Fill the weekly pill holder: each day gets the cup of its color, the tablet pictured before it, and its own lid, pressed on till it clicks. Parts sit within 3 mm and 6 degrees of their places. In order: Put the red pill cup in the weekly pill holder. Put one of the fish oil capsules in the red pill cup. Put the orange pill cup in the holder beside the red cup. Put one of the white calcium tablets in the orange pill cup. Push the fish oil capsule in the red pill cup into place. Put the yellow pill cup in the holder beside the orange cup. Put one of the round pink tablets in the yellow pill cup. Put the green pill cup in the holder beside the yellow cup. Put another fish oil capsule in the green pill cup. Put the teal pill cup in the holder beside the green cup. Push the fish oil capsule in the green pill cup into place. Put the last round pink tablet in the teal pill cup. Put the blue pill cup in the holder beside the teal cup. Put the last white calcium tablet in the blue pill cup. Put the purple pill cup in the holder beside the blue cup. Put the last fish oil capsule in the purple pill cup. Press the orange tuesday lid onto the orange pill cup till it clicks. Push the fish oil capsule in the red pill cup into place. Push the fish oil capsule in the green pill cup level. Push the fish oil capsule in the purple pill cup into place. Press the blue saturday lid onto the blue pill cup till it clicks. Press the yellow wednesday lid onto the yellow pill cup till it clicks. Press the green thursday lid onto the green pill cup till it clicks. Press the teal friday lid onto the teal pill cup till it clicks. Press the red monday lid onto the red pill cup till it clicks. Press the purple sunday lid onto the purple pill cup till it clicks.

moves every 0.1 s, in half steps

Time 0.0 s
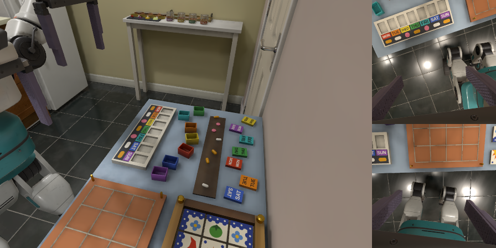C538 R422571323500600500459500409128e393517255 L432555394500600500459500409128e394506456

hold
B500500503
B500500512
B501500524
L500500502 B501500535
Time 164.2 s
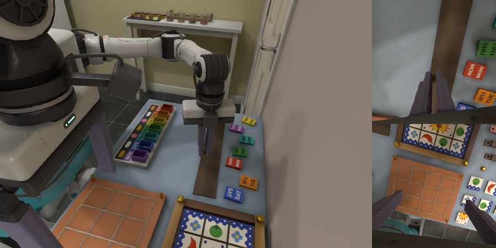C538 R469571290500600500486500401128e435530228 L517614360501600498600500508008e493559430

L409488500496518501500
L394496501498520502500
L392500501497522504500e494498523
L391502501495522503500e493500517
L391502501495522503500
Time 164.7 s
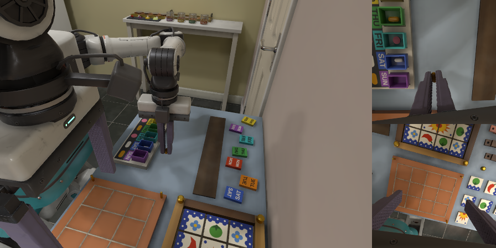C538 R469571290500600500486500401128e435530228 L488613360500600495599499488008e491559437

L401504500495520503500
L415506501495518503500
L439506500498512502500
L464504498500506502500
L484502499500504502500
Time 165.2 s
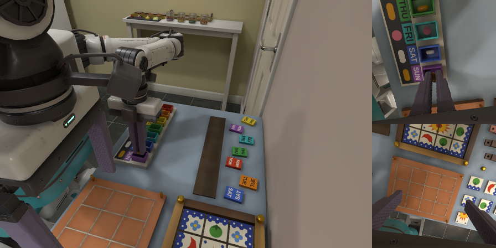C538 R469571290500600500486500401128e435530228 L471614360498600492597500476008e492561436

hold
hold
hold
L500508500
L500514500
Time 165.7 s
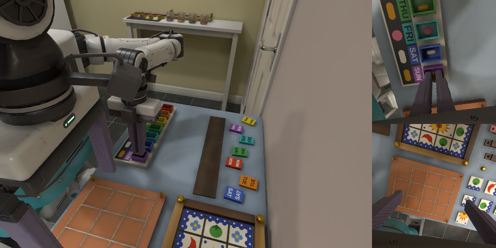C538 R469571290500600500486500401128e435530228 L470615360498600492597500475008e491561437

L502510502
L501504504
L499508504506500499500
L500514502511500498500
L500520498511500498500
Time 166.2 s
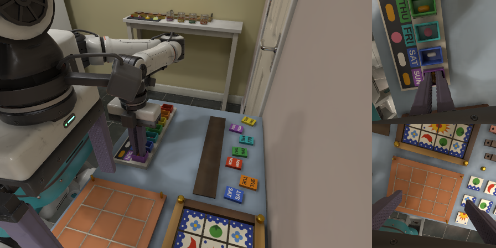C538 R469571290500600500486500401128e435530228 L470618361499600497597500475008e492562435

L500524498509500497500
L500516498
hold
L500500500
hold
L500500500500500500510
L500500500500500500504
hold
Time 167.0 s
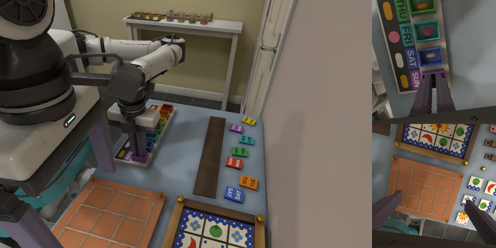C538 R469571290500600500486500401128e435530228 L470621360500600500597500475008e493563432

L500500502
hold
hold
hold
hold
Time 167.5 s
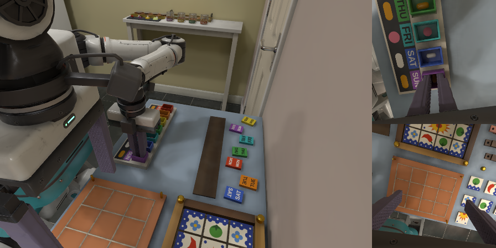C538 R469571290500600500486500401128e435530228 L470621361500600500597500475012e493563432

L500484500
L500468500
L500468500
L500476498500508500500
L501484494500538500500
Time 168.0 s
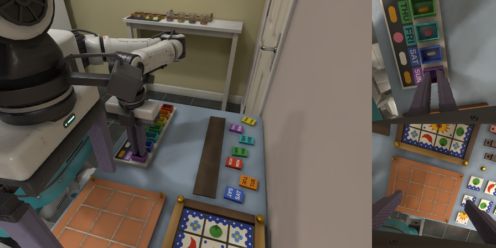C538 R469571290500600500486500401128e435530228 L470615361500600500596500473012e493560431

L504492490500570500511
L504500486500588500500
L504502485500594500500
L504504486500590500500e504482490
L504504488500578500500e501474492
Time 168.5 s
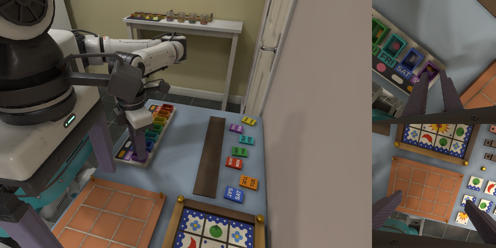C538 R469571290500600500486500401128e435530228 L471615357500600500549500413023e494559428

L503502494500546500500e501488496
L500500498500516500500
hold
hold
L502510498500508500500
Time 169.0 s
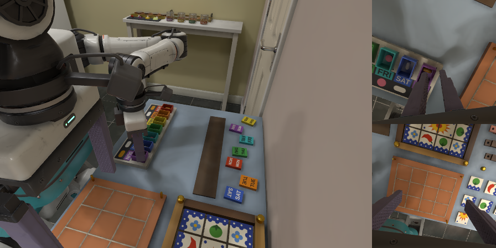C538 R469571290500600500486500401128e435530228 L472615356500600500529500404023e494557427

L502520498500516500500
L502522498500516500500
L502518498498514500500
L502512498498508500500
L500508500
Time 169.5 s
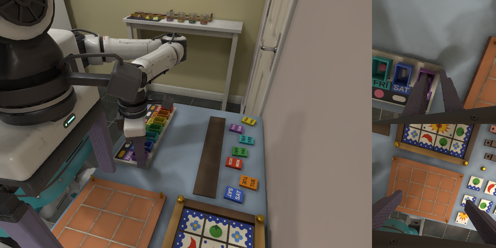C538 R469571290500600500486500401128e435530228 L472619356500600500517500401024e494560428

L496504501
L489504502
L486504502
L488504502
L491504503
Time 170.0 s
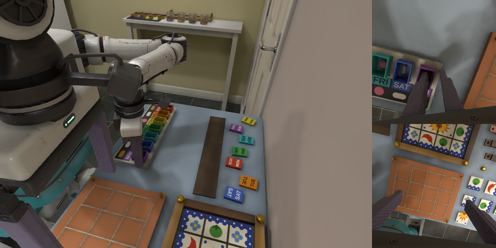C538 R469571290500600500486500401128e435530228 L470619356500600500517500401023e494560427

hold
hold
hold
L498500502
L500498500
L504496499500488500500
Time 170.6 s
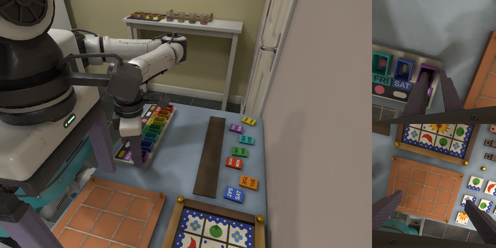C538 R469571290500600500486500401128e435530228 L470619356500600500518500402023e494560427

L506494499500474500500
L510496502500456500500
L514500502500446500500
L510500502500462500500
L504500501
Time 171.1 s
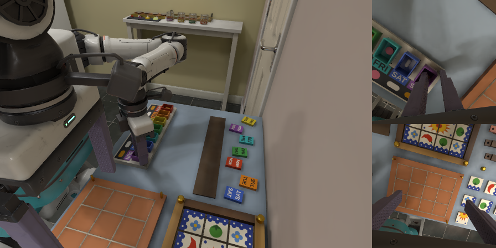C538 R469571290500600500486500401128e435530228 L472619357500600500551500414023e494560428

hold
hold
L500506500
L498510500500504500500
L498506500500514500500
L496504499500526500500
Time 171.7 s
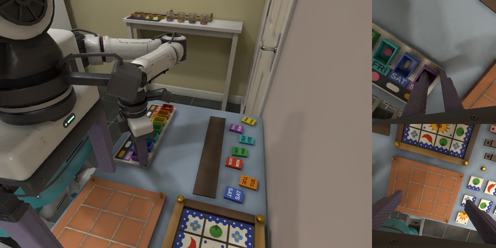C538 R469571290500600500486500401128e435530228 L472619356500600500547500412023e494560428

L492504499500546500500
L490504498500564500500
L488504498500576500500
L488504500500584500500
L488504502500588500500e500498498
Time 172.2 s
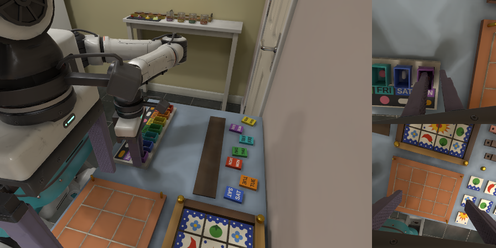C538 R469571290500600500486500401128e435530228 L470619356500600500488500401023e494561427

L487504504500588500500
L487504506502588500500
L489504508502586502500
L491504509500574502500
L495504507500558500500
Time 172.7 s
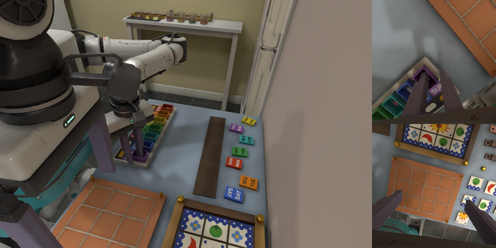C538 R469571290500600500486500401128e435530228 L467619358500600500421500438023e494561427

L497504504500534500500
hold
hold
L500502500
L500498500500498500500
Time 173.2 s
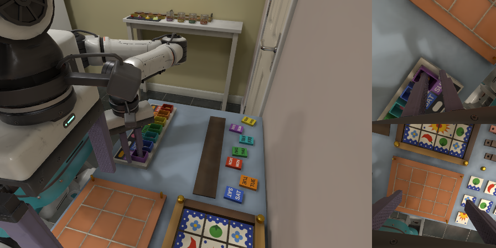C538 R469571290500600500486500401128e435530228 L467619358500600500413500450023e494561428

L500492498500482500500
L501486496500464500500
L505480493500446500500
L509474491500434500532
L519480495500448500500
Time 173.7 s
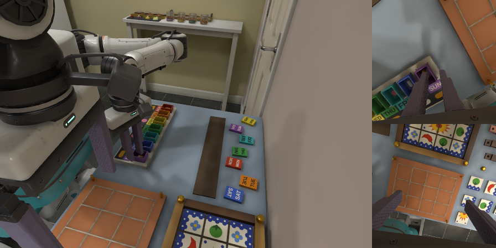C538 R469571290500600500486500401128e435530228 L468614357500600500443500418023e494558426

L533488499500464502500
L562492502500454500500
L589496502500436500500e494490525
L603500504500428500500
L607500503500426498500
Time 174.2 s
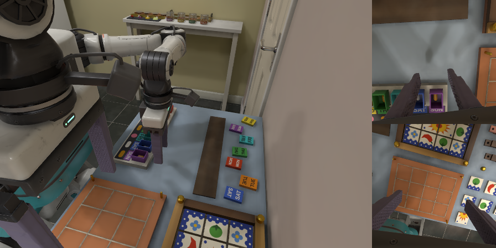C538 R469571290500600500486500401128e435530228 L490613357499600500495500400055e493556431

L607500503500424498500
L607500503498424498500
L607500503498424498500
L607500501500424498500
L607504501500424498500
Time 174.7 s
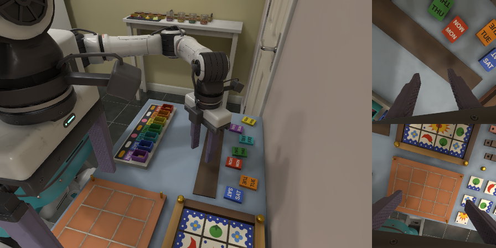C538 R469571290500600500486500401128e435530228 L520613358499600500564501423055e494556429

L605510501500426498500
L597516501500432498500
L583522501500442498500
L559522499501460496500
L535518499501476496500
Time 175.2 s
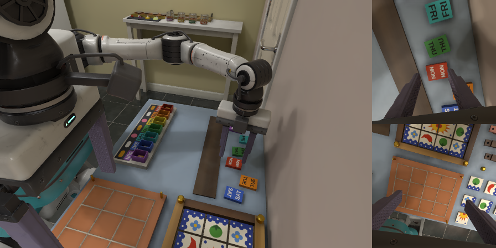C538 R469571290500600500486500401128e435530228 L541618359499600500594501466055e496557418

L514510498
L504504499
hold
hold
L500514498
L500528498
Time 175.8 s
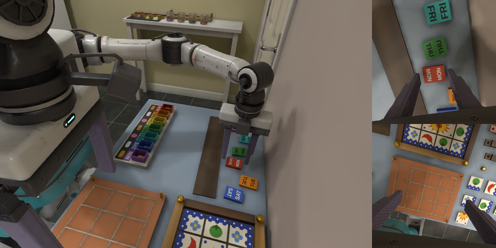C538 R469571290500600500486500401128e435530228 L543620359500600500595500468055e496558417

L500526498
L500516500
L500508500
hold
hold
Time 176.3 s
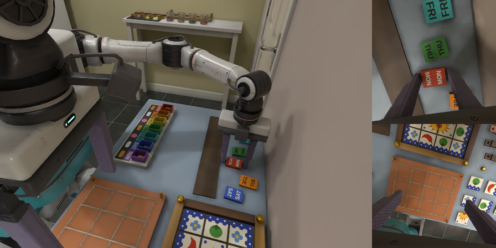C538 R469571290500600500486500401128e435530228 L543624359500600500595500468055e496560417

L498500500498500500485
hold
L500500500
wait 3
L500500500500500500492
hold
hold
L500500500500500500510
L500500500500500500509
